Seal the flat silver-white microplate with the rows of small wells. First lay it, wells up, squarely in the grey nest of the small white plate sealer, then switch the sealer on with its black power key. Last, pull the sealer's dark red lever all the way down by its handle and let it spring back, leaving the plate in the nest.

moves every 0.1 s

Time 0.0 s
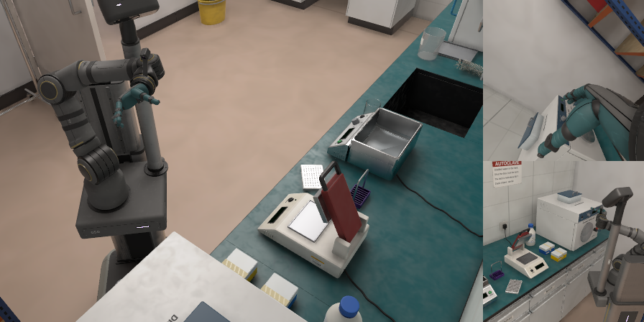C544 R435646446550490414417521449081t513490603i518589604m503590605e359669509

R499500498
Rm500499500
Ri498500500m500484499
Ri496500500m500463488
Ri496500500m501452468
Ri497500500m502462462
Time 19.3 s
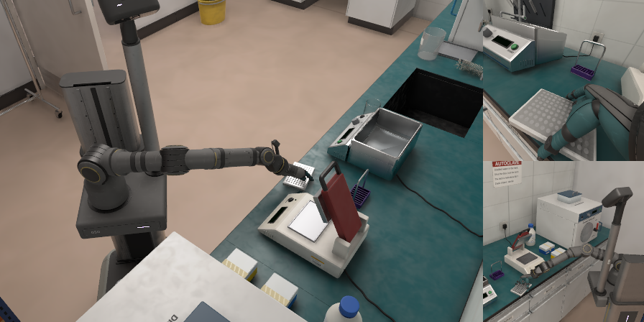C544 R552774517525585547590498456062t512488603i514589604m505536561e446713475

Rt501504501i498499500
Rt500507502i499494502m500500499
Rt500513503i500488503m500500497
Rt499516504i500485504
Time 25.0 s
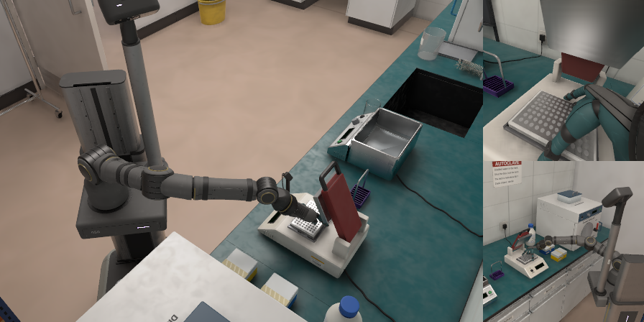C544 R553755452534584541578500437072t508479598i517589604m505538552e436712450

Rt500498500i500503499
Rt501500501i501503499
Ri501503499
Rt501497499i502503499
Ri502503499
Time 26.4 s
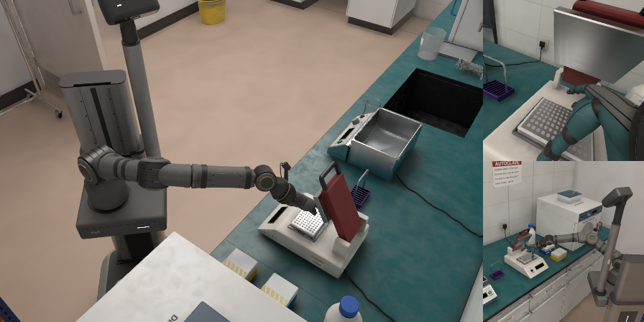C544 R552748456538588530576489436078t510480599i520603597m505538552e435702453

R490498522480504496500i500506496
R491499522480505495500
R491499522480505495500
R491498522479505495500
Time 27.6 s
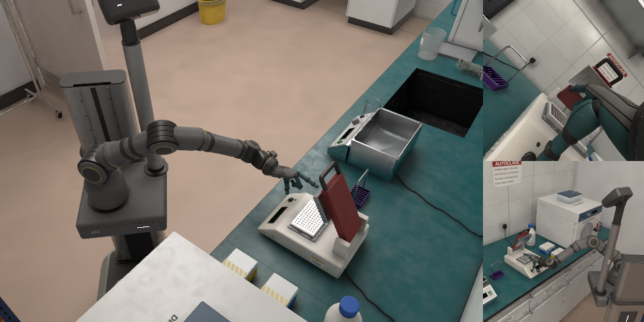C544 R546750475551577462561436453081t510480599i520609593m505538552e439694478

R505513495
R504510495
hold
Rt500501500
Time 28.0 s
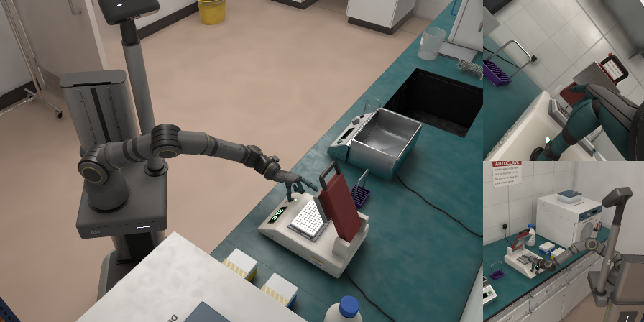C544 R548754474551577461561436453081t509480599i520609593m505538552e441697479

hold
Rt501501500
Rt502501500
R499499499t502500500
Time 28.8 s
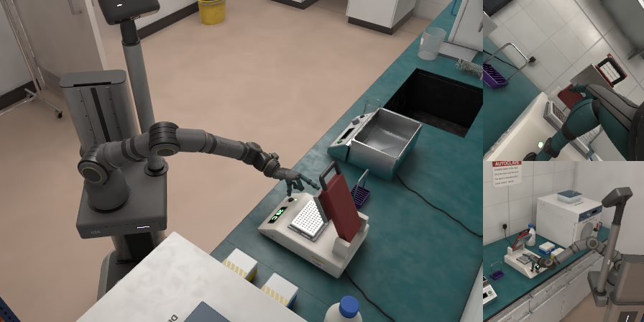C544 R547749474551577461561436453081t511480599i520609593m505538552e439694478

R493444493
R493440491
R493438489500500499500
R494438489
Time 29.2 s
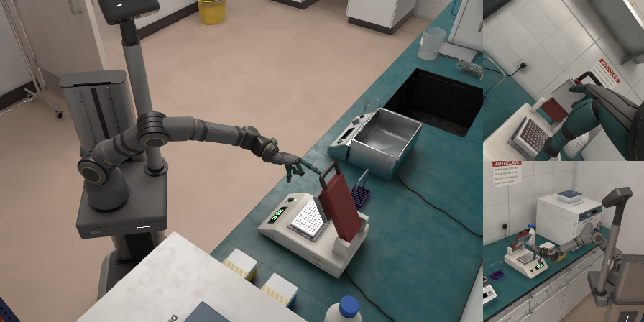C544 R545728472551576461560435454081t512480599i520609593m505538552e432684477

R495439488499500499500
R497440486
R502443482
R507447476500500499500
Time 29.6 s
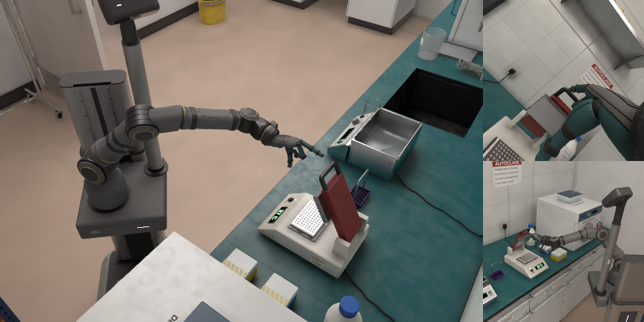C544 R544707467552575460560434454081t512480599i520609593m505538552e426678476

R513454471
R516461469499500499500
R516471472499500499500
R512481478
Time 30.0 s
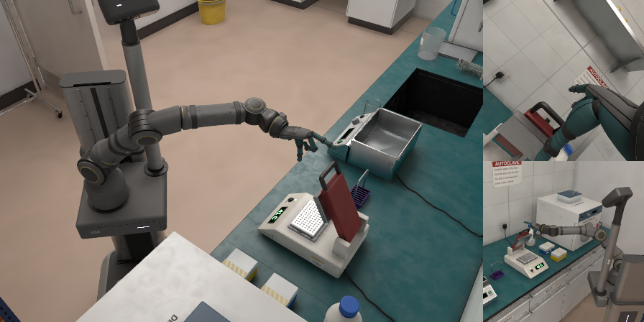C544 R549692457552575459560434455081t512480599i520609593m505538552e429681474

R507490487
hold
hold
hold
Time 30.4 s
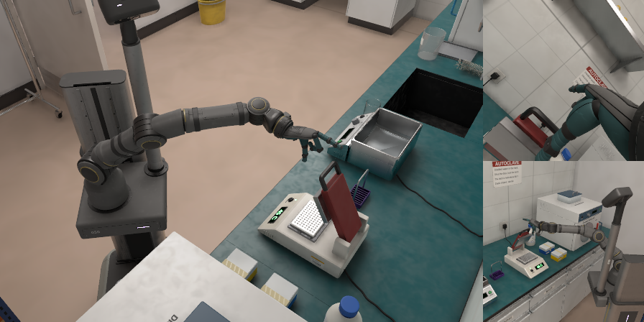C544 R551690454553575459559433455081t512480599i520609593m505538552e431684474

hold
hold
hold
R499500498
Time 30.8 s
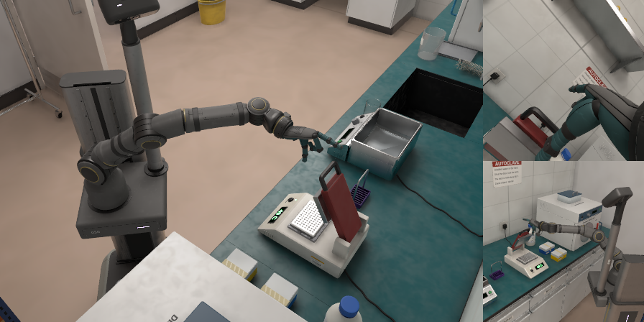C544 R551690454553575459559433455081t512480599i520609593m505538552e431683474

hold
hold
hold
hold
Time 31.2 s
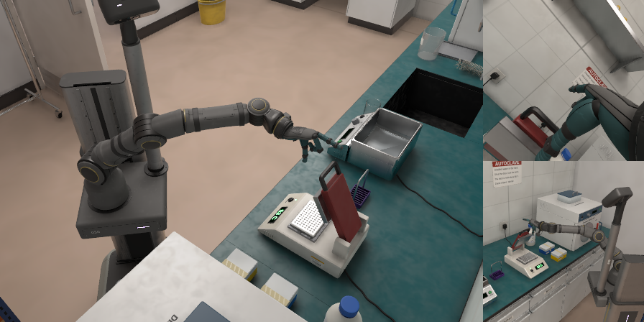C544 R551690454553575459559433455081t512480599i520609593m505538552e431684474

Rt500501501i500497502m500499503
Rt500503502i499491506m499499520
Rt501507504i498485509m498518545
Rt501508503m498540549
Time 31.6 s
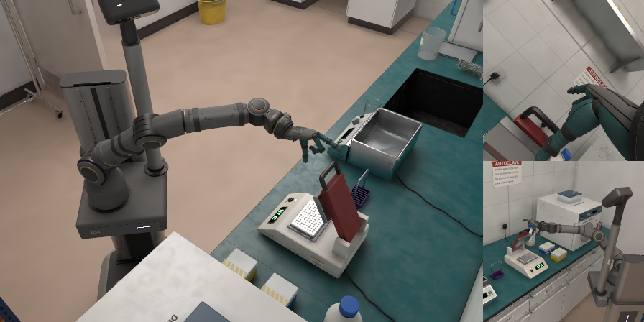C544 R551690454553575459559433455073t512483601i519602598m505535572e431684474

Ri499490505m499548534
Ri499493503
Rt500502501m500517501
Ri500497501m500511499
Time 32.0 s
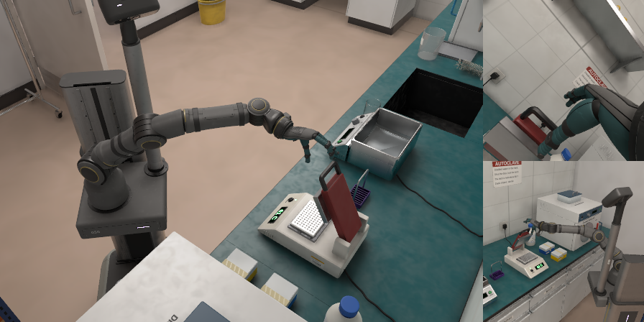C544 R551690454553575459559433455081t513489603i518591604m504582606e431684474

hold
hold
Rm500502500
hold
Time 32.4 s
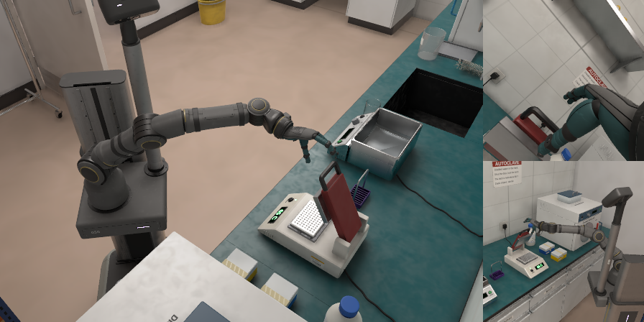C544 R551690454553575459559433455081t513490603i518589604m503589605e431684474

hold
hold
hold
hold
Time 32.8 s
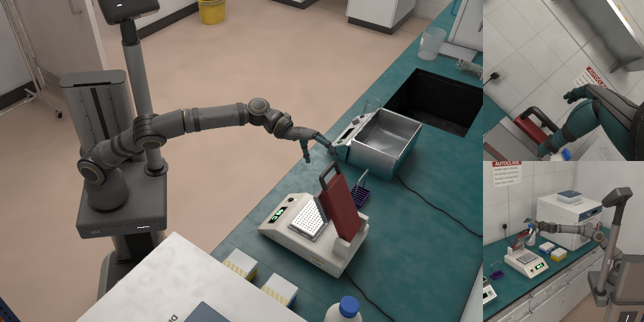C544 R551690454553575459559433455081t513490603i518589604m503590605e431684474

hold
hold
hold
hold
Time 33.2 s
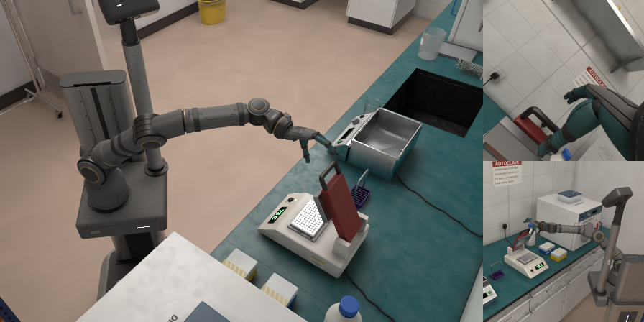C544 R551690454553575459559433455081t513490603i518589604m503590605e431684474

hold
hold
hold
hold
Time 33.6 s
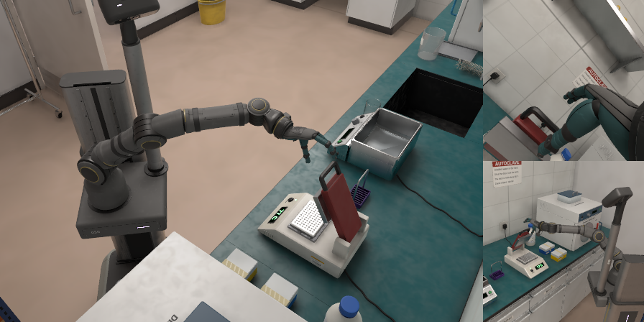C544 R551690454553575459559433455081t513490603i518589604m503590605e431684474

hold
hold
hold
hold
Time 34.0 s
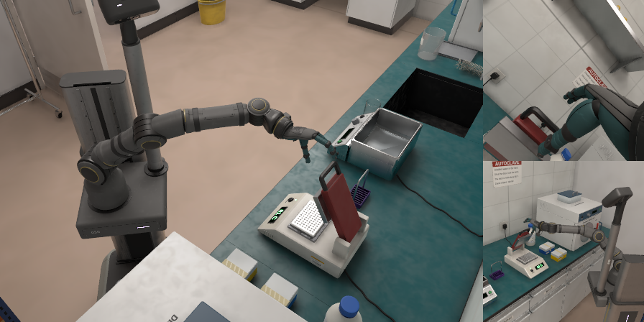C544 R551690454553575459559433455081t513490603i518589604m503590605e431684474

hold
hold
hold
hold
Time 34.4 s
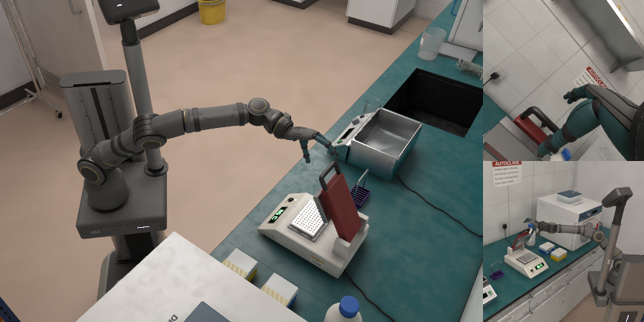C544 R551690454553575459559433455081t513490603i518589604m503590605e431684474

hold
hold
hold
hold
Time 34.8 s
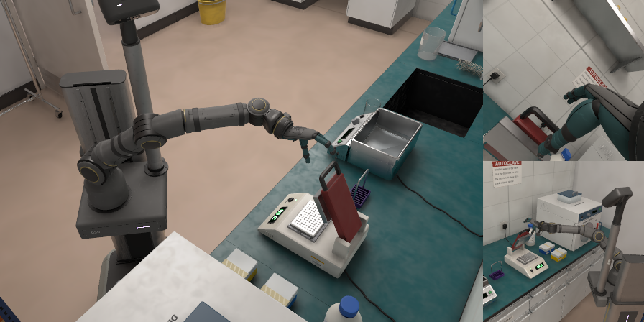C544 R551690454553575459559433455081t513490603i518589604m503590605e431684474

hold
hold
hold
hold
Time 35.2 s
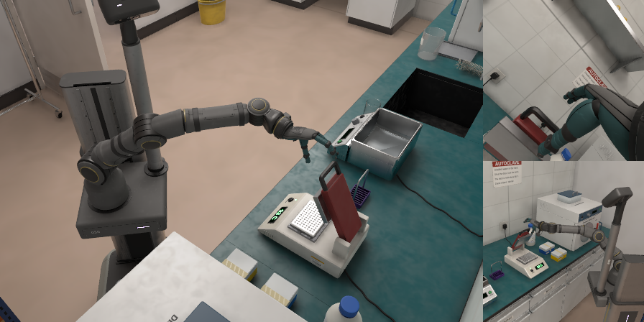C544 R551690454553575459559433455081t513490603i518589604m503590605e431684474

hold
hold
hold
hold
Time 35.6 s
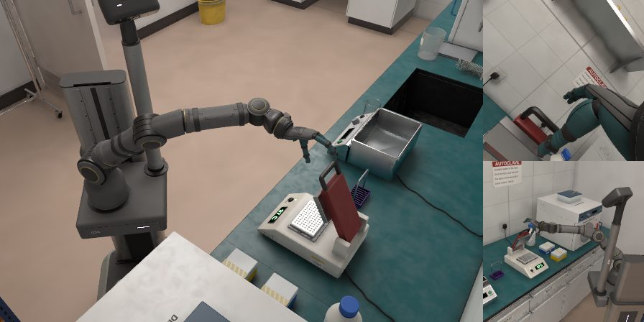C544 R551690454553575459559433455081t513490603i518589604m503590605e431684474

hold
hold
hold
hold
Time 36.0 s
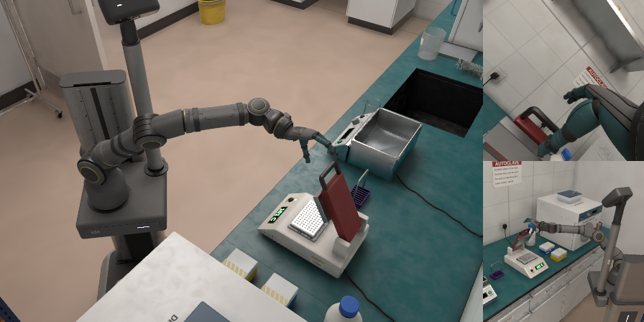C544 R551690454553575459559433455081t513490603i518589604m503590605e431684474

hold
hold
hold
hold
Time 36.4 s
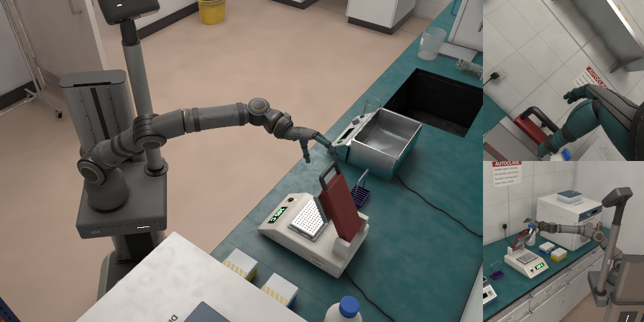C544 R551690454553575459559433455081t513490603i518589604m503590605e431684474

hold
hold
hold
hold
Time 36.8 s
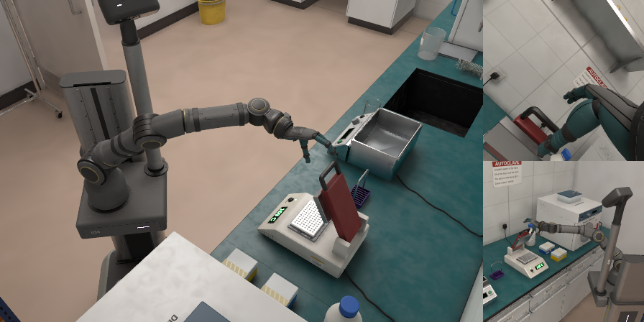C544 R551690454553575459559433455081t513490603i518589604m503590605e431684474

hold
hold
hold
hold
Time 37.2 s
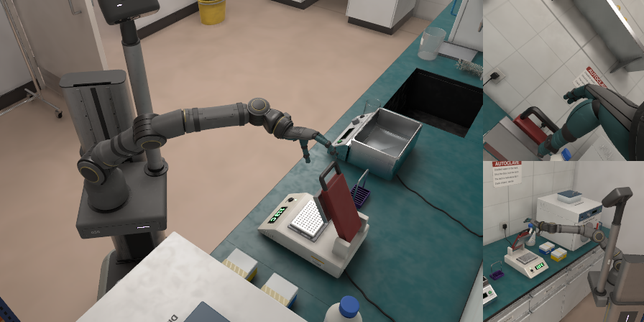C544 R551690454553575459559433455081t513490603i518589604m503590605e431684474

hold
hold
hold
hold
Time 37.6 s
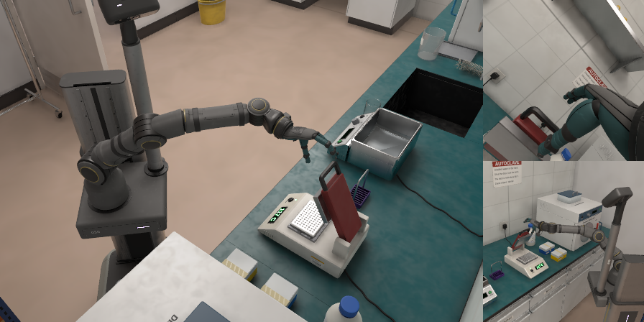C544 R551690454553575459559433455081t513490603i518589604m503590605e431684474

hold
hold
hold
hold
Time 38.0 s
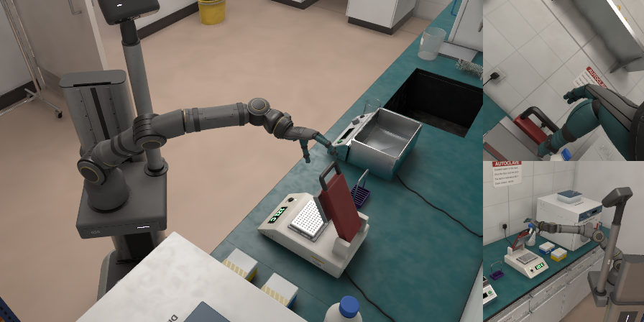C544 R551690454553575459559433455081t513490603i518589604m503590605e431684474

hold
hold
hold
hold
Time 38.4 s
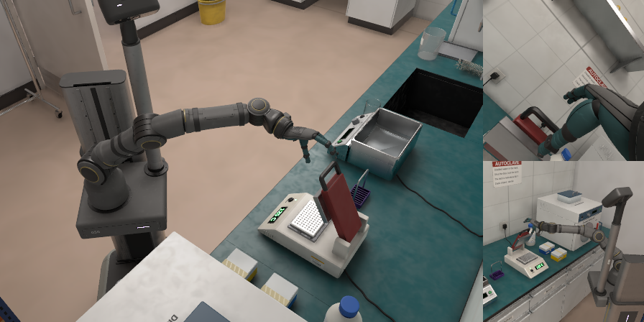C544 R551690454553575459559433455081t513490603i518589604m503590605e431684474

hold
hold
hold
hold
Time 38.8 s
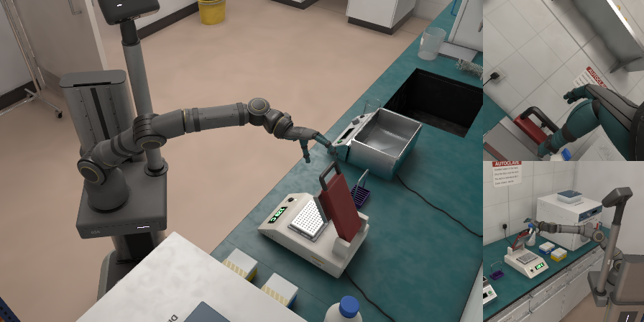C544 R551690454553575459559433455081t513490603i518589604m503590605e431684474

hold
hold
hold
hold
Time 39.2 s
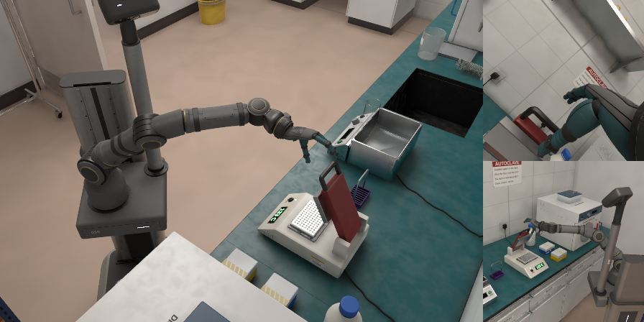C544 R551690454553575459559433455081t513490603i518589604m503590605e431684474

hold
hold
hold
hold
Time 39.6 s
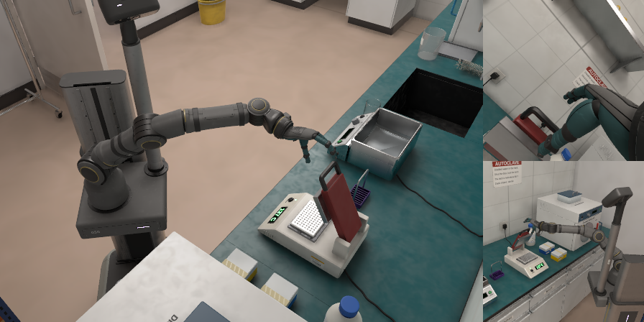C544 R551690454553575459559433455081t513490603i518589604m503590605e431684474

R502504497t500505501i500496501m500498500
R506509494t500511501i500489501m500493500
R510514491t500516501i500484501m500488500
R511516490t500513500i500487500m500488500
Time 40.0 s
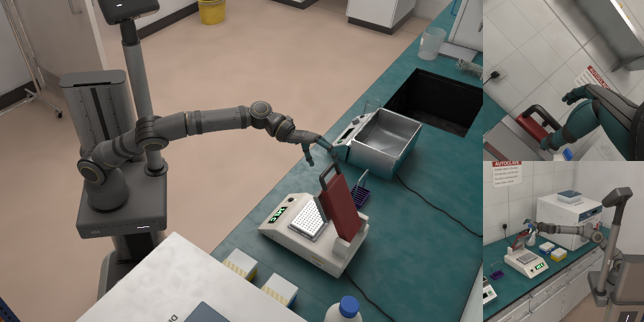C544 R553693452553575459559433455070t513499605i518579605m504584605e433686474

R511516490t500512500i500488500m500488500
R509514491t500506500i500494500m500488500
R505509494t500507500i500494500m500488500
Rt500505500i500495500m500495500
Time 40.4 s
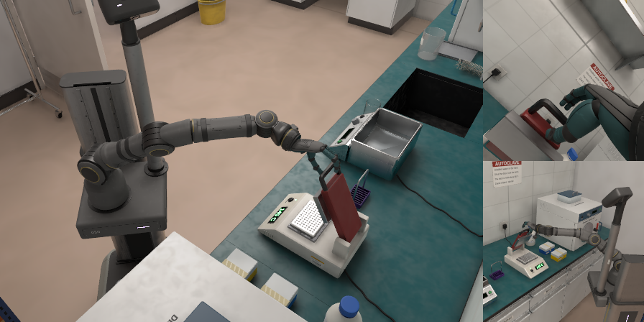C544 R557698449553575459559433455046t513510605i518568605m504569605e437691473

Rt499500500i500499500
R499499499t500504500i500497500m500499500
Rt500501500i500499500m500498500
Rt500503500i500497500m500499500
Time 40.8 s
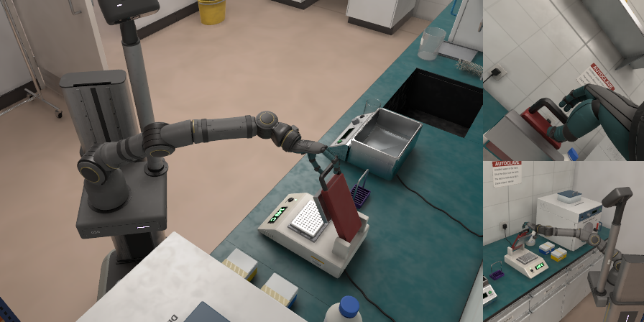C544 R557699449553575459559433455040t513514605i518565605m504566605e437691473

Rt500501500m500498500
Rt500505500i500495500m500495500
Ri500495500
Rm500495500
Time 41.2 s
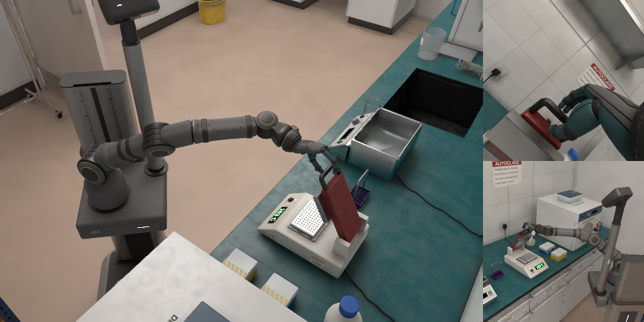C544 R557699449553575459559433455032t513517605i518561605m504562605e437691473

Rt500504500i500495500m500495500
Rt500504500i500495500m500495500
Rt500504500m500495500
Rt500505500i500495500m500495500
